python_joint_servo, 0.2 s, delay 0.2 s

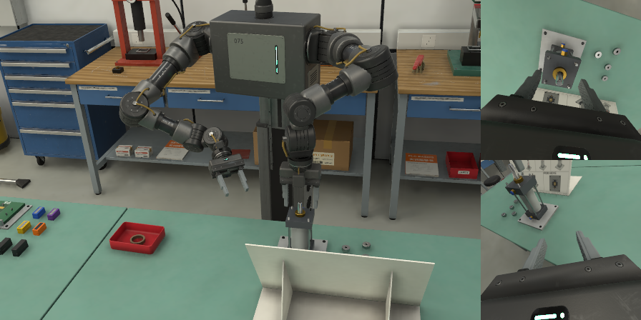R joints 66 18 -125 116 32 -55 -116, 453 52 128, 60 63 -50, 73 -69 0, 58. L joints 101 37 -117 96 -69 7 -20, 544 308 189, 0 0 -100, -21 98 0, 73. Torso joints 800. Camera 1760 751 1018, -79 -41 -47, -43 90 -6
right.servo_j([1.149, 0.312, -2.178, 2.025, 0.553, -0.957, -2.024])
right.gripper.move(0.058)
left.servo_j([1.767, 0.642, -2.049, 1.672, -1.200, 0.117, -0.349])
left.gripper.move(0.073)
torso.move(0.800)

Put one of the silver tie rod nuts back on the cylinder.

right.servo_j([1.150, 0.311, -2.177, 2.025, 0.551, -0.958, -2.022])
left.servo_j([1.809, 0.778, -2.058, 1.756, -1.232, 0.111, -0.409])
left.gripper.move(0.029)
